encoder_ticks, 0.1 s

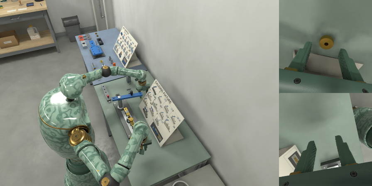R joints 114 79 -83 117 -129 137 86, 392 -387 211, 0 0 -100, -99 13 0, 38. L joints 97 19 -96 49 133 -91 -36, 647 151 48, -1 -25 -97, 100 0 -1, 52. Torso joints 283. Base. Camera 181 -898 1252, 26 65 -71, 92 -39 -2
3350,2947,1102,3384,582,3604,3031,38,3152,2270,951,2603,3563,1012,1639,52,283,0,0,2048

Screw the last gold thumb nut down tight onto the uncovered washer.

3350,2945,1100,3383,578,3606,3030,38,3152,2271,951,2607,3557,1018,1640,52,283,0,0,2048
